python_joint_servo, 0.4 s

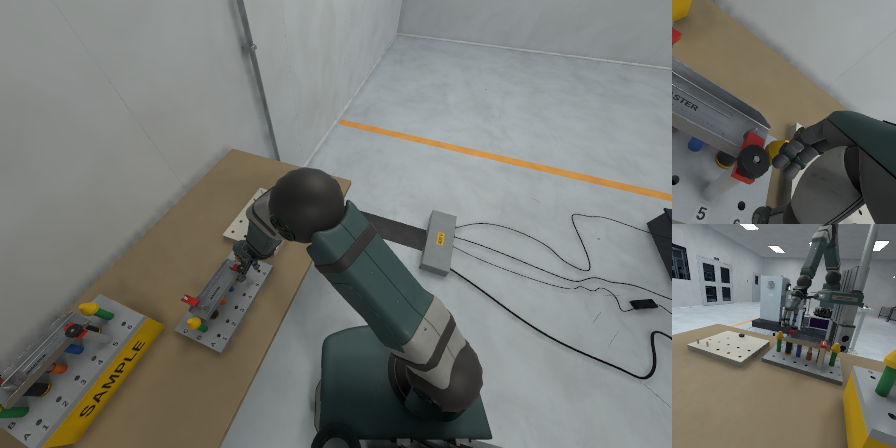R joints -52 45 108 -10 0, 401 463 146, 0 0 -100, 61 79 0, 40, tips 16 20 124, 24 76 125, 6 74 125. Torso joints 775. Base. Head 0 54. Camera 15 171 898, 59 0 -81, 0 -100 0
arm.servo_j([-0.912, 0.786, 1.880, -0.168, 0.003])
arm.gripper.move(0.040)
arm.move_thumb(0.016, 0.020, 0.124)
arm.move_index(0.024, 0.076, 0.125)
arm.move_middle(0.006, 0.074, 0.125)
torso.move(0.775)
base.move(0.000, 0.000, 0.000)
head.move(0.000, 0.940)

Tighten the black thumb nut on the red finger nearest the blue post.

arm.servo_j([-0.952, 0.803, 1.845, -0.165, -0.128])
arm.move_thumb(0.016, 0.019, 0.124)
arm.move_index(0.024, 0.075, 0.125)
arm.move_middle(0.006, 0.074, 0.126)
